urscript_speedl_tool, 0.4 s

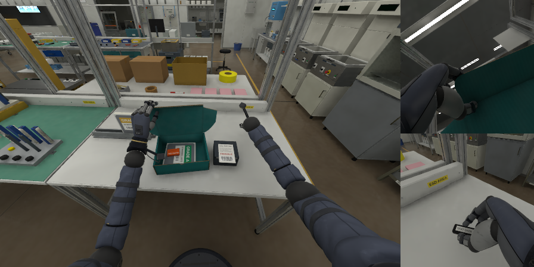R 268 518 629, -25 79 56, 90 -3 44, 8, tips 16 28 124, 16 58 125, 7 45 63, -10 43 56, -22 42 51. L -192 313 490, 24 -6 97, -1 100 6, 31, tips 15 -25 124, 23 -73 125, 7 -69 125, -10 -40 66, -21 -39 60. Base. Camera 594, 0 68 73, 100 0 0

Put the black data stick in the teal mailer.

speedl(in_tool([0.004, -0.213, -0.112, 0.18, 0.01, -0.22]), a=5) # right
rq_move(255) # right
set_thumb([0.003, 0.031, -0.015]) # right
set_index([0.006, -0.027, -0.018]) # right
set_middle([0.000, 0.000, 0.000]) # right
set_ring([0.000, 0.000, 0.000]) # right
set_little([0.000, 0.000, 0.000]) # right
speedl(in_tool([-0.012, -0.021, 0.022, -0.69, 0.01, -0.26]), a=5) # left
rq_move(176) # left
set_thumb([0.000, 0.000, 0.000]) # left
set_index([0.003, 0.008, 0.000]) # left
set_middle([0.000, 0.000, 0.000]) # left
set_ring([0.000, 0.000, 0.000]) # left
set_little([0.000, 0.000, 0.000]) # left
set_base([0.000, 0.000, 0.000])
